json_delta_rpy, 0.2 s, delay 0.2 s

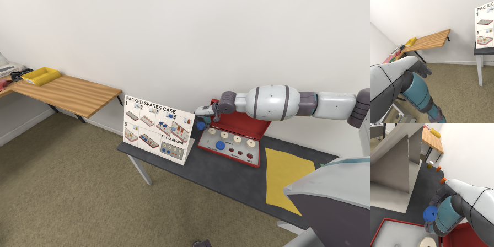R 621 -322 881, 0 0 -100, 86 50 0, 45, tips 22 25 153, 31 90 155, 6 91 154. L 421 550 1114, 0 0 -100, -100 0 0, 119, tips 21 13 152, 30 -130 154, 6 -130 154. Base. Head -22 48. Camera 162 -30 1487, 62 -25 -74, -38 -93 0

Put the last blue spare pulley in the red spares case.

{"right": {"position": {"x": -30.5, "y": 1.0, "z": -2.2}, "rotation": {"roll": 0.2, "pitch": 0.3, "yaw": -6.1}, "grip": 0.26}}
